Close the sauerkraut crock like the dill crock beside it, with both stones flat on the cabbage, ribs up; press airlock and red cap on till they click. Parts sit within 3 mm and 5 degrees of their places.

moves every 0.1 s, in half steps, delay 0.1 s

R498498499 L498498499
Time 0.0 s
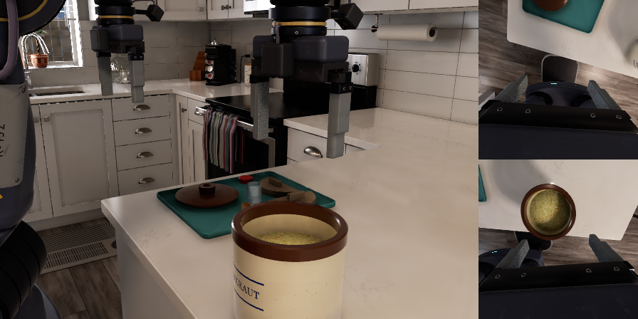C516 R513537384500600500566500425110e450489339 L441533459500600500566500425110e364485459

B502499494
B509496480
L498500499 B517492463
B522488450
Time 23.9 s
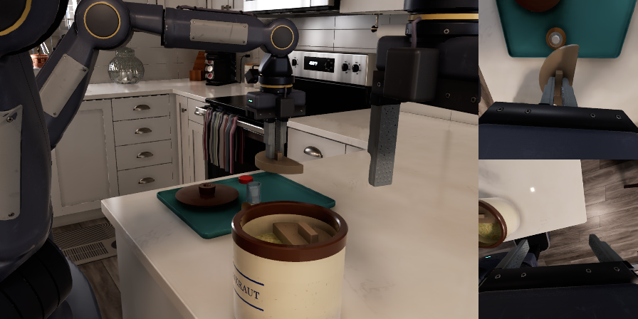C516 R534536335499600500537500407110e458491323 L514563465500600500590500543012e437498456

L488470397500506500500
L486474397500506500500
L486478395500506500500
L487482391498506500500
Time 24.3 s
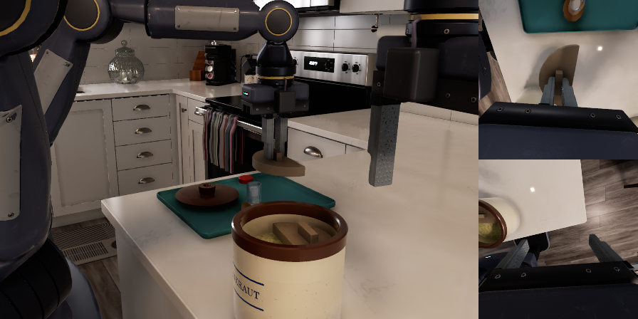C516 R534536335499600500537500407110e458491323 L512557442500600501592500539012e434495447

L486488393498506500500
L486494397500506500500
L486496395500506500500
L487496391500506500500
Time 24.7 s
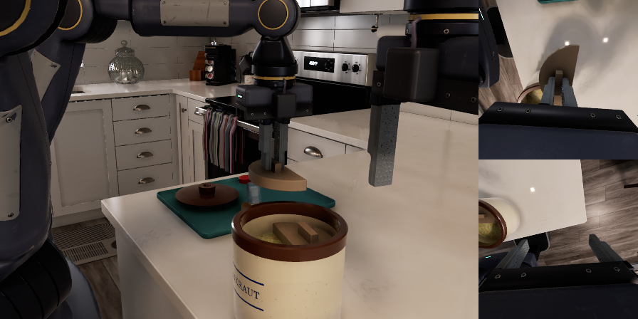C516 R534536335499600500537500407110e458491323 L509555419500600500594500535012e433495437

L486496393500506500500
L486496397498506500500
L488496419
L492498446500502500500
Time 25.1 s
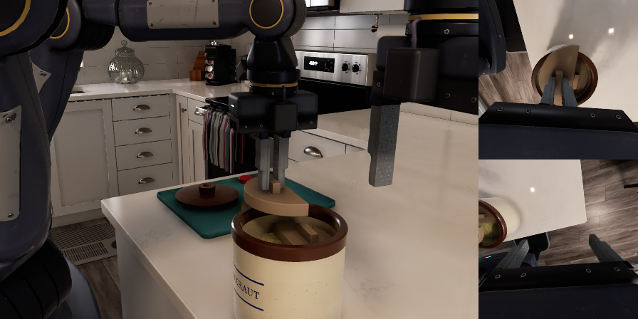C516 R534536334499600500537500407110e458491323 L507555396500600500595500530012e434497426

L494498475500502500500
hold
hold
hold
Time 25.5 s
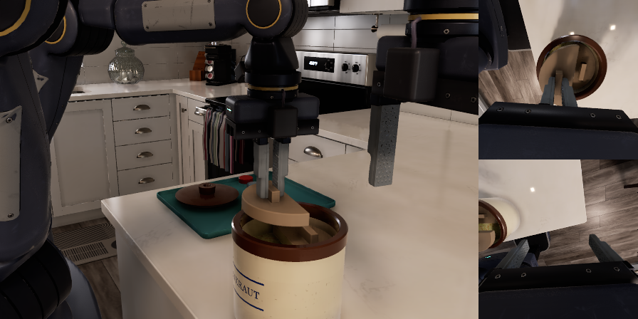C516 R534536335499600500537500407110e458491323 L507555391500600500595500530012e435499422

hold
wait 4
L495514503500500498500
L495532503500498498500
L496542501e503500509
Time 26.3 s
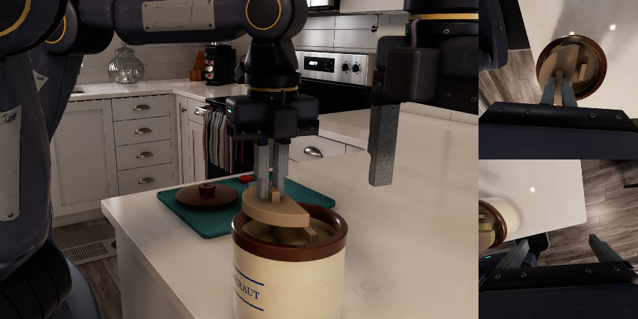C516 R534536335499600500537500407110e458491323 L507556391500600500595500530012e435499423

L498544502e505502507
L498544502
L496542499
L496534499
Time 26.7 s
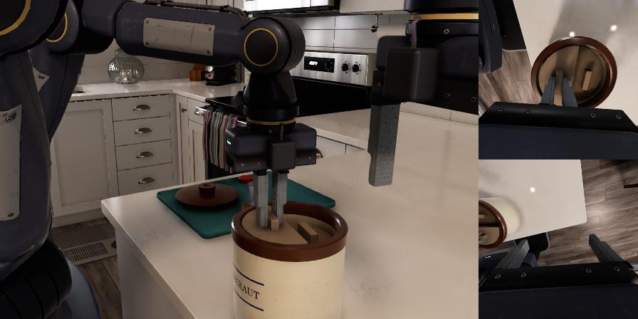C516 R534536335499600500537500407110e458491323 L506567391500600500595500531012e435499423

L498524502
L498510502
hold
hold
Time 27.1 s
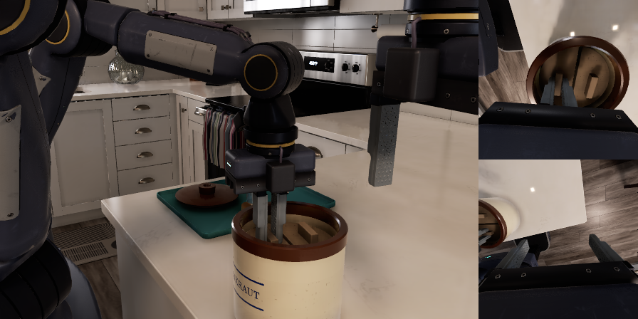C516 R534536335499600500537500407110e458491323 L506572391500600500595500531012e436499423

L496500501500500498510
L496500501500500498509
hold
hold
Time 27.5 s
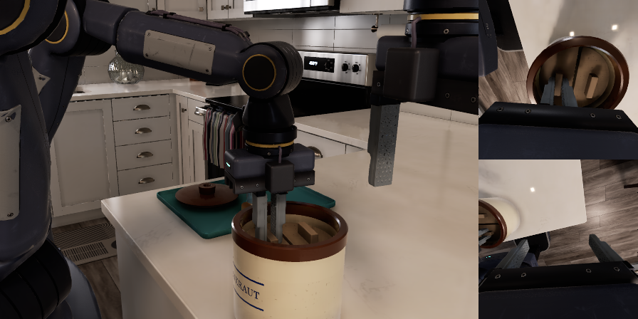C516 R534536335499600500537500407110e458491323 L506572391501600500595499531013e436499423

hold
hold
L498488502
L498468502
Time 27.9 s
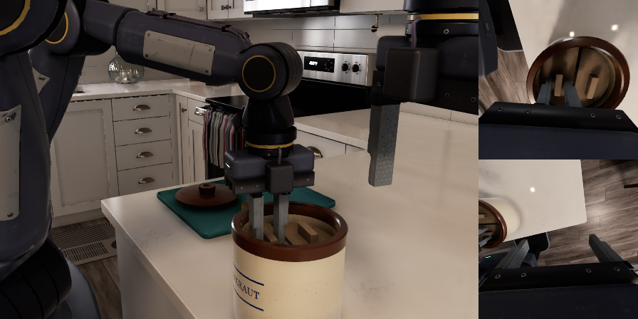C516 R534536335499600500537500407110e458491323 L506573391501600500595499531021e436499423

L494450513498504500540
L489442535498510500540
L482446562500518500540
L477464585500526500540
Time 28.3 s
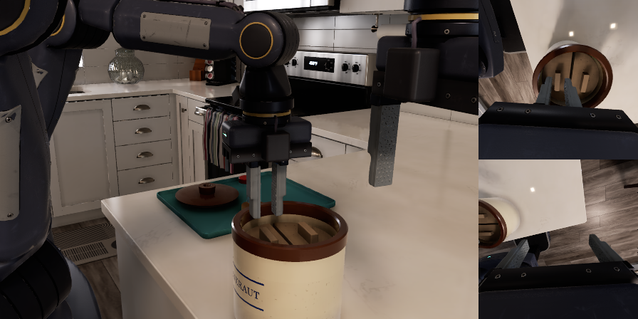C516 R534536335499600500537500407110e458491323 L505562396501600499597499526029e433497426

L473480597500530500536
L470486601500530500500
L470490601502530500500
L472496601502530500500
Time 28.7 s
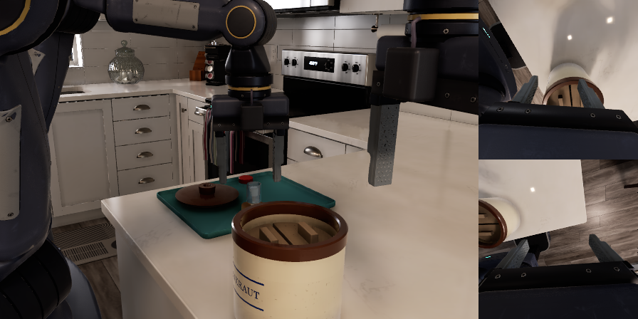C516 R534536335499600500537500407110e458491323 L500558417501600499600499504072e426491439

L472504603500530502500
L473510599500530502500
L473516599502530500500
L471524599502532500500
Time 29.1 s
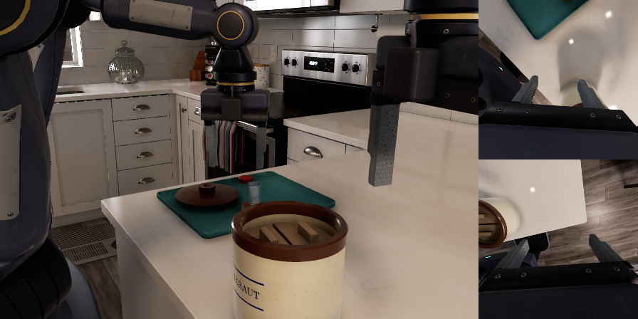C516 R534536335499600500537500407110e458491323 L494559439500600499598500481072e419488451

L473530597500530500500
L473534595500530500500
L473534593500530500500
L473536593500530500500
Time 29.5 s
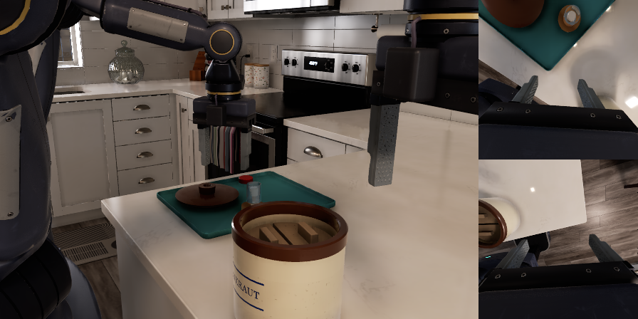C516 R534536335499600500537500407110e458491323 L489566460500600499591500458072e413488461

L473536593500528500500
L473536595500530500500
L473534593500530500500
L473534593502530498500
